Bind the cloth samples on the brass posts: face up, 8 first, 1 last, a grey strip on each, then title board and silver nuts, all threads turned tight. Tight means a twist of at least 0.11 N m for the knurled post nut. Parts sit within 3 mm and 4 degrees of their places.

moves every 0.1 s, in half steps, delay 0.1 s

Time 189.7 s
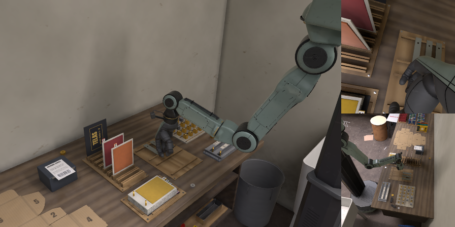C528 R499710526518577439463563568029t522522631i522588631m508552589r487548579e579666505

R473500543494446513500i500497500
R475500541494446515500
R475502539496446518500t500502500
R475504537496448520500t500505500
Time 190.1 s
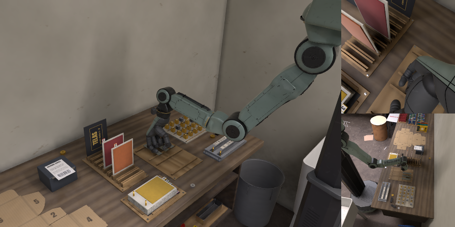C528 R494710537537577447430560539022t522526629i523582631m508552589r487548579e570659514

R478504536498448520500t501505499i501495498m500500499r500500499
R480502536497448522500t500501500i500499500m500500501r500500501
R480502534499448524500i500499500m500500501
R482502532499450526500t500500501i500502501r500500501
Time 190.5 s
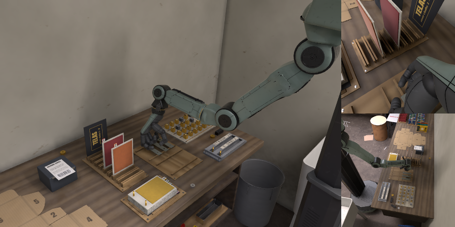C528 R489711546543582462413549505017t522530628i523580630m508552589r487548579e563652522

R484502528501450528500t500501500i500501500
R486502529502452531500
R489502527502454531500
R489502525504454531500
